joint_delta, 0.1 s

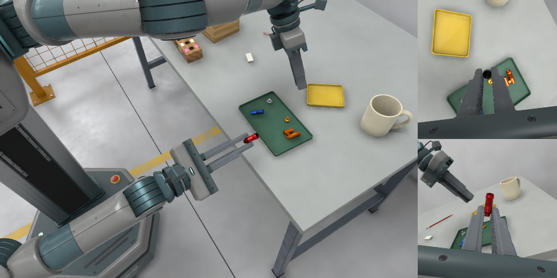R joints 52 -12 -70 75 -113 19 10, 557 448 151, 15 98 -9, 84 -18 -51, 12. L joints 110 16 109 95 -84 -70 122, 517 709 127, 38 5 -92, 76 -59 29, 15. Torso joints 707. Camera 845 144 771, -47 33 -82, 67 74 -8

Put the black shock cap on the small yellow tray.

R424465610501482592760488 L434497507491610605428485
